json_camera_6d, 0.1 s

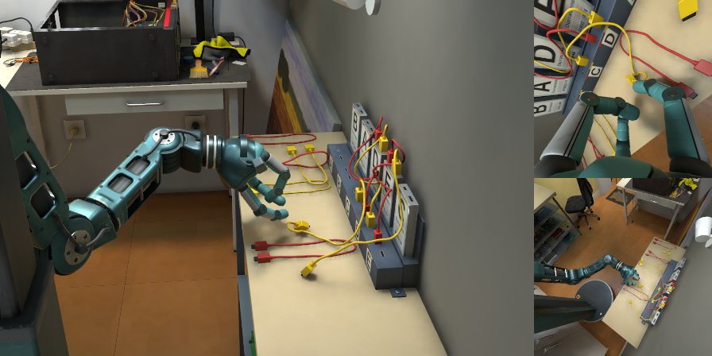R 33 42 1218, 70 59 39, -70 65 28, 27, tips 0 15 119, 22 13 152, -22 12 152. Base. Camera 688, 0 -88 -48
{"arm": {"position": [0.033, 0.042, 1.218], "rotation": [0.090, 0.472, -0.877, -0.705, 0.653, 0.279], "gripper": 0.027, "thumb": [0.000, 0.015, 0.119], "index": [0.022, 0.013, 0.152], "middle": [-0.022, 0.012, 0.152]}, "base": [0.000, 0.000, 0.000]}

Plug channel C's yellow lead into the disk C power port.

{"arm": {"position": [0.028, 0.017, 1.204], "rotation": [0.090, 0.472, -0.877, -0.704, 0.653, 0.278], "gripper": 0.027, "thumb": [0.000, 0.015, 0.119], "index": [0.023, 0.013, 0.152], "middle": [-0.022, 0.013, 0.153]}, "base": [0.000, 0.000, 0.000]}
